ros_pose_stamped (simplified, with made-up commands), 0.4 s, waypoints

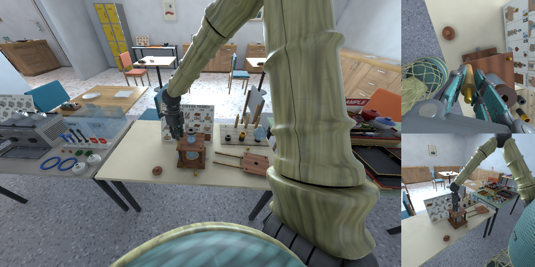R 683 -175 274, 0 0 -100, 49 -87 0, 20. Base. Head -27 41. Camera 126 -38 771, 67 -34 -65, -45 -89 0
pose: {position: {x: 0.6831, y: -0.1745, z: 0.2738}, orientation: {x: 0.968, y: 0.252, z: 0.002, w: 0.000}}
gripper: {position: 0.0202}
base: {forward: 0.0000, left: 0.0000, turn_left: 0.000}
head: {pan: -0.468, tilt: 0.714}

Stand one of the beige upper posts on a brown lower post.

pose: {position: {x: 0.6830, y: -0.1744, z: 0.2728}, orientation: {x: 0.968, y: 0.250, z: 0.003, w: 0.000}}
gripper: {position: 0.0384}
base: {forward: 0.0001, left: 0.0000, turn_left: 0.001}
